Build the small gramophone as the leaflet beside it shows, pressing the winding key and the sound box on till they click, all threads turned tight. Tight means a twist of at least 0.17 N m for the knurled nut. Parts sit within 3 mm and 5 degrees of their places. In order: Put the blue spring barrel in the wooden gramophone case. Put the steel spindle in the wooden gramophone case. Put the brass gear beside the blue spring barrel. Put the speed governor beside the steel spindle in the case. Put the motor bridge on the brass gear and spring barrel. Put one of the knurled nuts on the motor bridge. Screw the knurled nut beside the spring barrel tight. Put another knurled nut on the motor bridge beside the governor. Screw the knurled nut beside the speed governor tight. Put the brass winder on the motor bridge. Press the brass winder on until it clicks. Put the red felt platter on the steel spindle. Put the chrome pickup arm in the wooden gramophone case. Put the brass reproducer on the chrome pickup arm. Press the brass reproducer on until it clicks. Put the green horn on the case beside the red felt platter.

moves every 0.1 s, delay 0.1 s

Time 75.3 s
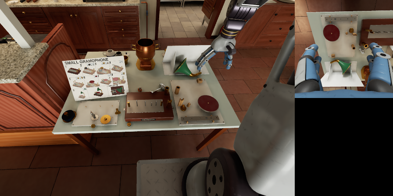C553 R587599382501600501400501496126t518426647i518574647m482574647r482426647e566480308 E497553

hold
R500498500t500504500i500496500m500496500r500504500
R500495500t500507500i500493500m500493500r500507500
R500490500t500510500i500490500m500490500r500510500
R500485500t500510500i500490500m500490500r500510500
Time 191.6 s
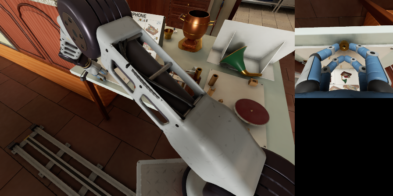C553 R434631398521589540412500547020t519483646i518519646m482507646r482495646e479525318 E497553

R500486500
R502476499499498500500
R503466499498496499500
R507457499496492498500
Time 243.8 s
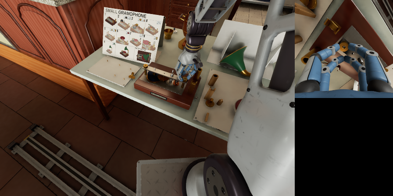C553 R551609373500600500404500471018t518484646i518517646m482505645r482495645e550478307 E497553

R502500500500514500500
R503499501500518500500
R503499501500519500500
R503500500500519500500
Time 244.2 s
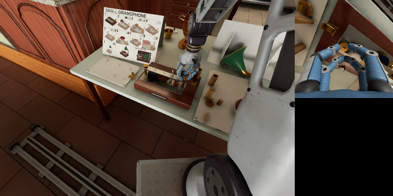C553 R552609373500600500400500495017t517484646i518517646m482505645r482495645e551478307 E497553

R503500500500519500500
R503499500500519500500
R502500500500519500500
R502500499500519500500
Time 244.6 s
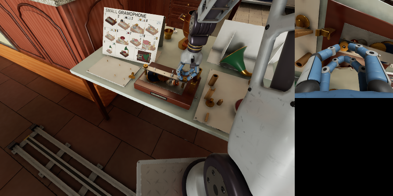C553 R553609373500600501402500522017t516484646i518517646m482505645r482495645e551478307 E497553

R503500499500518500500
R502500498499512500500
hold
Ri499469484
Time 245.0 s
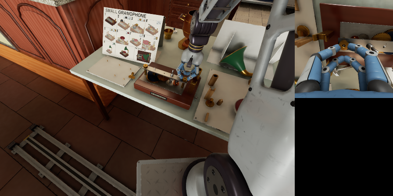C553 R554609374500600501408500538016t516485646i518517646m482505645r482495645e552478307 E497553

Ri499469484
R500500500500500500500i498469484
Ri498469484
Rt502522489i498470484
Ri498470485
R500500500500500500500i498470485
Ri498470484
hold
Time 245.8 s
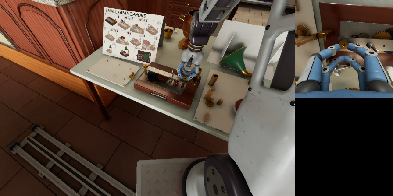C553 R554609374500600501408500539014t518485646i518515646m482505644r482495645e552479308 E497553

Rm500474482r500526482
R500500500
Rm500475483r500525483
Ri500471485m500476483r500524483
hold
Rm500477484r500523484
Rt501512495i500483493m500489493r500511493
Rt500501500i500498500m500504500r500496500
Rt500499500i500501500m500507501r500494501
Rr500493501
Rt500500499r500496501
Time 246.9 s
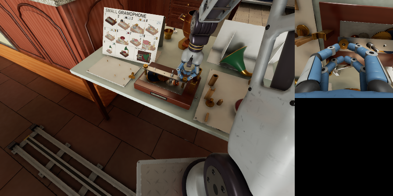C553 R554609374500600501408500538019t518483647i518518646m482509644r482491644e552479308 E497553

Rt500500499i500500499m500501500
Rt500496499i500504499m500503500r500498500
Rt500492500i500508500m500510501r500490501
Rm500511502r500489502
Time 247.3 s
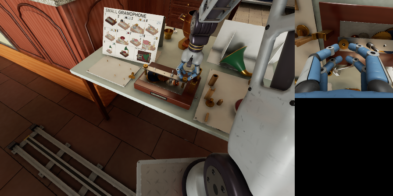C553 R554609374500600501408500539026t518479646i518521645m482514644r482486645e552479308 E497553

Rt500497501i500504501m500509502
R499500499500496500500t500501500i500500501r500495501
R497499497499489500500i500498501
R496499497499484500500
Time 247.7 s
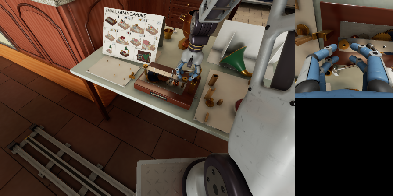C553 R554609374500600501405500532032t518477646i518524647m482523646r482477646e551479308 E497553

R496499499500482500500i500498500
R496500500500481500500
R497500500500481500500m500499500r500501500
R497500500500482500500
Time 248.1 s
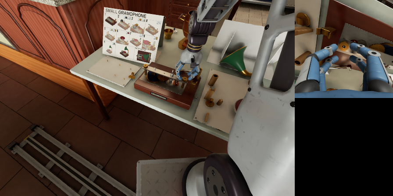C553 R552609373500600500400500504030t518477646i518523647m482523646r482477646e551478307 E497553

R497500500500482500500
R497501500500482500500
R498502500500482500500
R498502500500485500500
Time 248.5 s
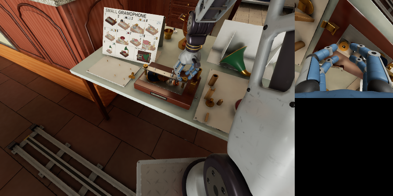C553 R551609373500600500403500477030t518477646i518523647m482522646r482477646e550478308 E497553

hold
R500500499500498500500
hold
R500500500
